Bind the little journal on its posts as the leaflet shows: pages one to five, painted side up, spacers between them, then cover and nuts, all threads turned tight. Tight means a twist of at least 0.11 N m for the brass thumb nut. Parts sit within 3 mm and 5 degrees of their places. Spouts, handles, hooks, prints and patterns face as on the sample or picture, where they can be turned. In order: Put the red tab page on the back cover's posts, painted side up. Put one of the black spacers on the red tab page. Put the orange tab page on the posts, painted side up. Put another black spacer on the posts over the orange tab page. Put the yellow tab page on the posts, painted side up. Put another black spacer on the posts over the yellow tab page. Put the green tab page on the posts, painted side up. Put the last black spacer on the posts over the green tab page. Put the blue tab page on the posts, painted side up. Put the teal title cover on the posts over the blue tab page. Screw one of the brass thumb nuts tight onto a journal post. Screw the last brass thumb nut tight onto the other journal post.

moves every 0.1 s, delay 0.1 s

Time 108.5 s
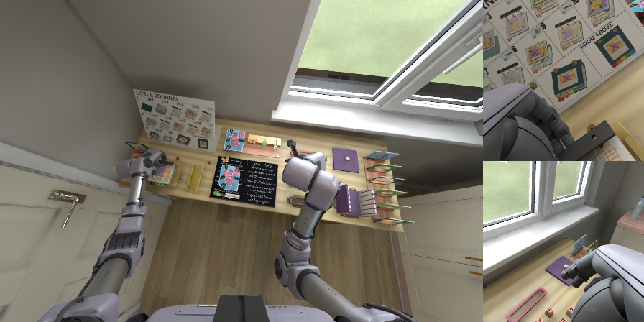C568 R561642309492590542598500518096t515488623i526605624m505606625r484606622l460602603e543649219 L394708331502600503482503402015t515470624i522440625m505440625r488458557l472461552e413640232

L500503501
L500503500
L500503500
L500503500
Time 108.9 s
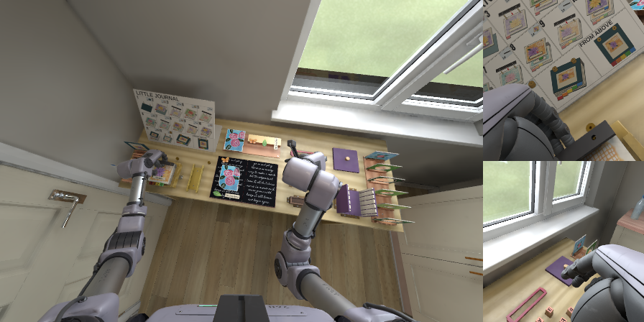C568 R561642309492590542598500518096t515488623i526605624m505606625r484606622l460602603e543649219 L394709331502600503482503402015t515470624i522440625m505440625r488458557l472461552e413640233

L500503500
L500503500
hold
hold
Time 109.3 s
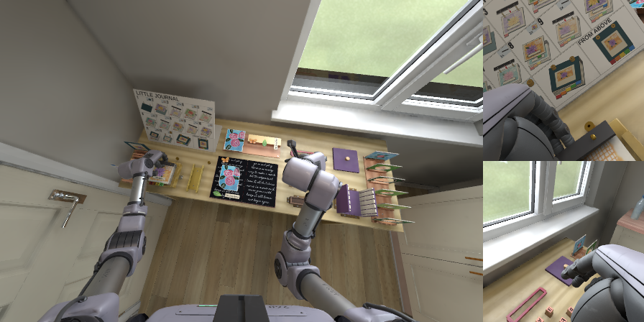C568 R561642309492590542598500518096t515488623i526605624m505606625r484606622l460602603e543649219 L394710331502600503482503402015t515470624i522440625m505440625r488458557l472461552e414640233

Lt502492498i500505499r500499499l500499499
Lt501497499i500502499m500502499
Lt500501500i500499500m500499500r500501500l500501500
Lr500501501l500501501
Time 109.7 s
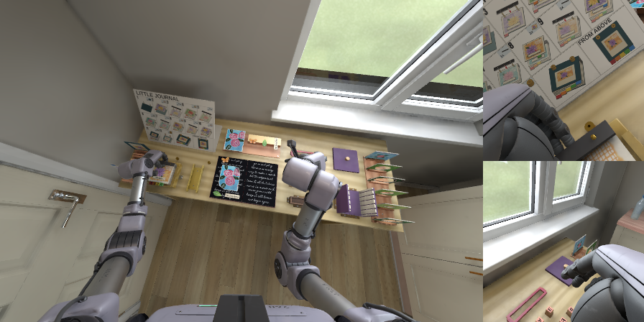C568 R561642309492590542598500518096t515488623i526605624m505606625r484606622l460602603e543649219 L394710331502600503482503402016t515470624i522440625m505440625r488457556l472460551e414640233

Lt500501500i500499500m500499500
Li500499500m500499500
Lt500503500i500498500m500497500
Lt500504500i500497500m500497500
Lt500504500
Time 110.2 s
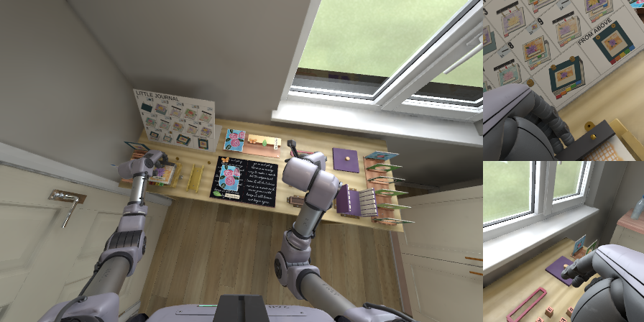C568 R561642309492590542598500518096t515488623i526605624m505606625r484606622l460602603e543649219 L394710331502600503482503402019t515472624i522438626m505437625r488458557l472461552e414640233

Lt500503500
L499499500t500502500
L497486497501500503500
L493469494501500506500i500502500m500501500r500502507l500502506
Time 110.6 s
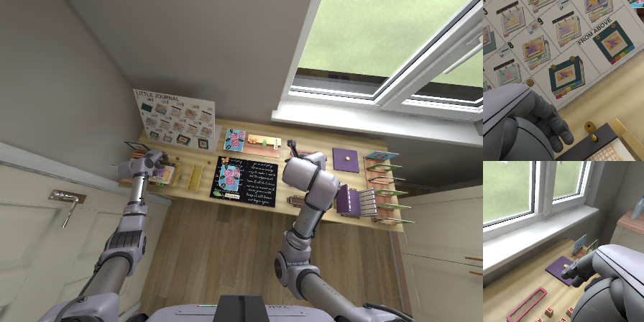C568 R561642309492590542598500518096t515488623i526605624m505606625r484606622l460602603e543649219 L394710331502600503482503402025t515475624i522435626m505435625r488458557l472461552e414640233

L486465488502500511500t500496501i500503500m500503500r500502509l501502508
L480473484503500515500
L475480481504501518500t500495500r500500504l500500503
L471483481504501519500i500501500
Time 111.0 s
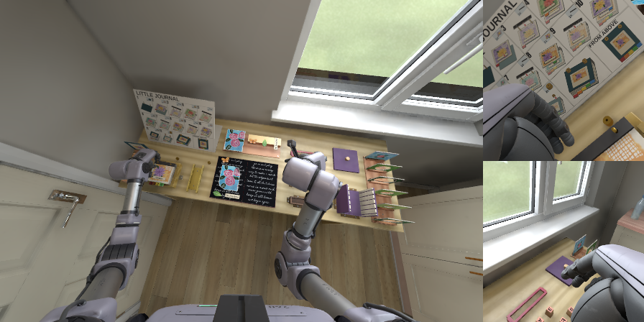C568 R561642309492590542598500518096t515488623i526605624m505606625r484606622l460602603e543649219 L388697326487599506481503402021t515473625i522438626m505437625r489460565l473463559e409641223

L468488483504501518500t500495499i500503499m500503499r500500499l500500499
L466492484504501518500t500499500i500501500m500501500r500500501l500499500
L463497484504500519500r500500501
L462500484503500519500t500497500i500501500m500501500r500499500
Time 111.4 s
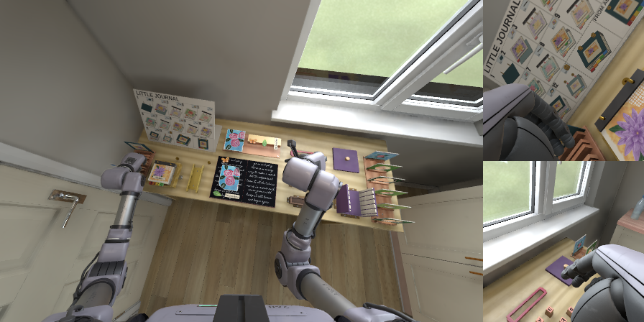C568 R561642309492590542598500518096t515488623i526605624m505606625r484606622l460602603e543649219 L373691319460591512479504402014t515469624i522440625m505440625r489460565l473463559e403640211

L474502489502501512500t500498500i500499500m500499500r500500499
L489501496l500501500
hold
Lr500500501
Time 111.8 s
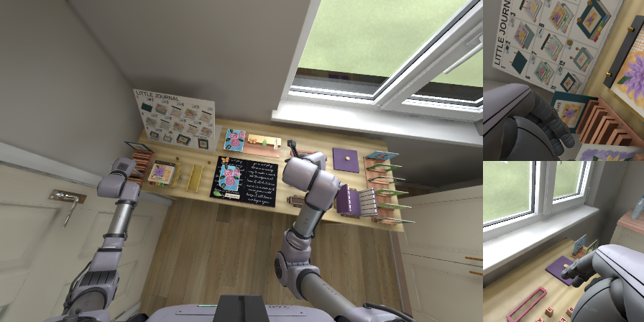C568 R561642309492590542598500518096t515488623i526605624m505606625r484606622l460602603e543649219 L361691314445582515478503403013t515467624i522439625m505439625r489460566l473462560e400638206

hold
L499503507495499502500
L498507514489499503500
L497510514491500501500
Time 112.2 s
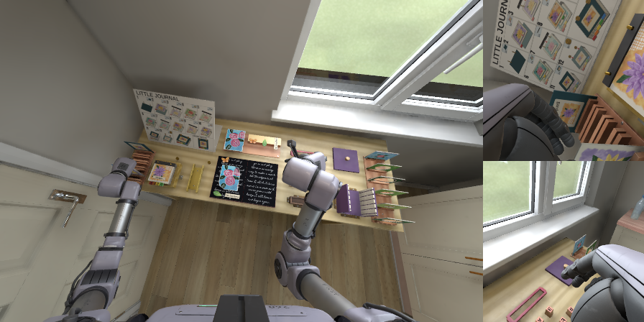C568 R561642309492590542598500518096t515488623i526605624m505606625r484606622l460602603e543649219 L361692315444582512478500402014t515467624i522438625m505439625r489460566l473463559e402639209

L492513505
L489516499499500500500
L489515500i500501500m500501500
L493510501t500496500i500505500m500504500
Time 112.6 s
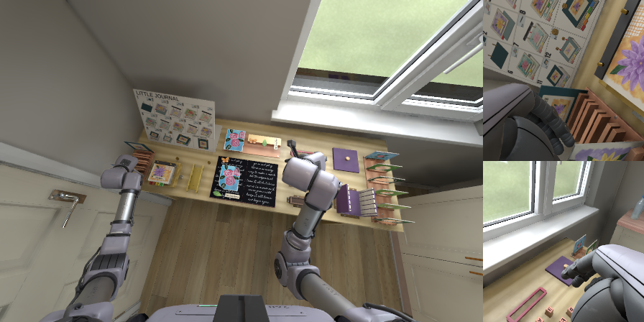C568 R561642309492590542598500518096t515488623i526605624m505606625r484606622l460602603e543649219 L358697318443582505478491403014t515467624i522438625m505438625r489460566l473463559e405640218

Lm500505500
L500501500t500496500i499506500m500505500
Lt500496500i499506500m500505500
Lt500496500i499506500m500505500
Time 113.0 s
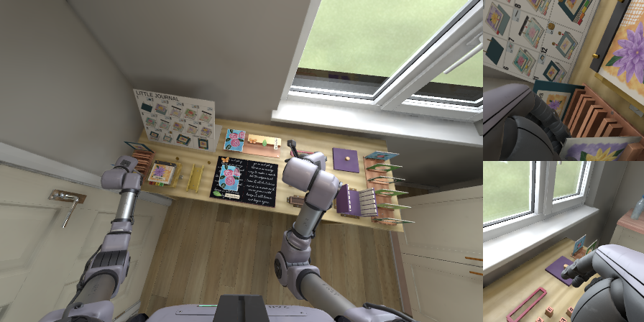C568 R561642309492590542598500518096t515488623i526605624m505606625r484606622l460602603e543649219 L356700318443582506478492403005t515464624i521443626m505443625r489460566l473463559e405640219

Lt500496500m500505500
Lt500498499i500503499m500501499
Lt501490496i500506497m500503497r500500498l500499499
Lt502482493i499509496m500506496r500500497l500500497
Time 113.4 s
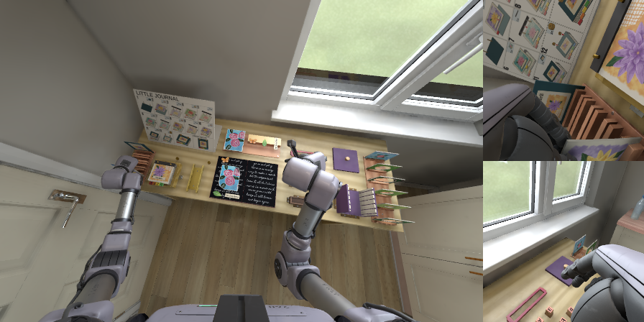C568 R561642309492590542598500518096t515488623i526605624m505606625r484606622l460602603e543649219 L356700319443582506478492403000t515462625i521447626m505447626r489460566l473463559e405640219

L500499500t503479491i499511495m500509495
L501483501m500508496r500500497l500500498
L502462502t503481492m500508496r500500497l500500498
L507450503i499512495l500500498
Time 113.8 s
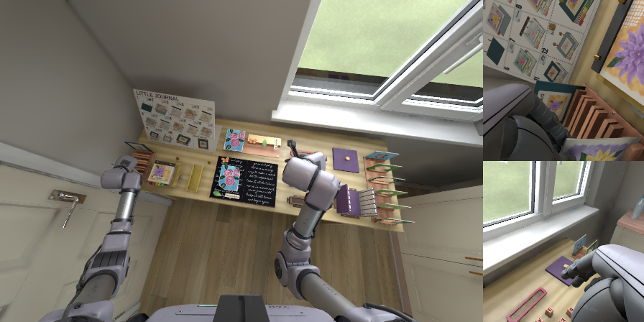C568 R561642309492590542598500518096t515488623i526605624m505606625r484606622l460602603e543649219 L357697319443582506478492403000t515460623i521448625m505448624r489460563l473463557e404639218

L514449502r500500497l500500498
L519452501499498498500
L520453500499495496500r500499497l500499498
L517468500498489491500
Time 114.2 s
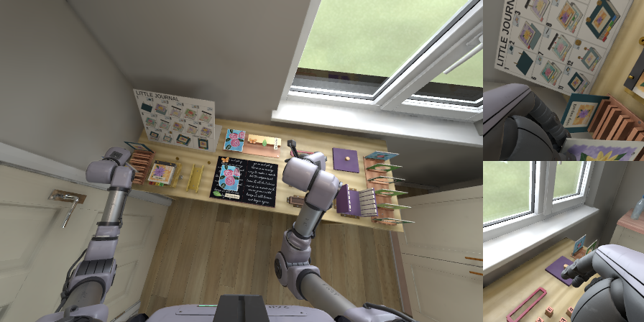C568 R561642309492590542598500518096t515488623i526605624m505606625r484606622l460602603e543649219 L362676319443582505479492403000t515460624i521448625m505448624r489460560l473462554e397636215

L513488498497483485500
L510500498497480482500r500499498l500499498
L507504497496479482500
L507506497496479482500
